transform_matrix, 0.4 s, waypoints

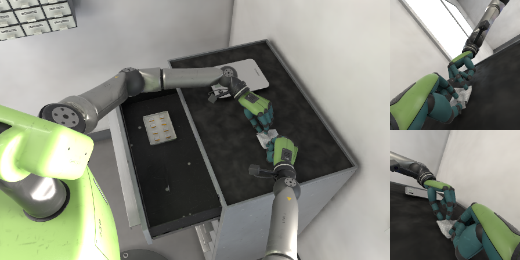R 646 177 175, 6 65 -76, 57 60 56, 0, tips 22 44 80, 18 43 123, 6 43 74, -10 40 66, -22 38 60. L 644 235 182, 24 -50 -83, -36 75 -55, 4, tips 15 -34 123, 16 -61 125, 6 -44 74, -10 -40 66, -22 -39 60. Camera 230 -289 1049, 18 56 -81, 95 -30 0
right matrix: -0.817 0.573 0.063 0.646 0.468 0.597 0.651 0.177 0.335 0.562 -0.756 0.175; gripper: 0.000; thumb: 0.022 0.044 0.080; index: 0.018 0.043 0.123; middle: 0.006 0.043 0.074; ring: -0.010 0.040 0.066; little: -0.022 0.038 0.060
left matrix: -0.903 -0.357 0.237 0.644 -0.429 0.754 -0.498 0.235 -0.001 -0.552 -0.834 0.182; gripper: 0.004; thumb: 0.015 -0.034 0.123; index: 0.016 -0.061 0.125; middle: 0.006 -0.044 0.074; ring: -0.010 -0.040 0.066; little: -0.022 -0.039 0.060

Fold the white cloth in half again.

right matrix: -0.817 0.573 0.063 0.658 0.469 0.597 0.651 0.189 0.335 0.561 -0.757 0.197; thumb: 0.022 0.045 0.081; index: 0.018 0.047 0.124
left matrix: -0.904 -0.357 0.236 0.644 -0.428 0.754 -0.498 0.235 0.000 -0.551 -0.835 0.180; gripper: 0.007; thumb: 0.014 -0.030 0.125; index: 0.016 -0.062 0.125; middle: 0.006 -0.043 0.074; ring: -0.010 -0.040 0.067
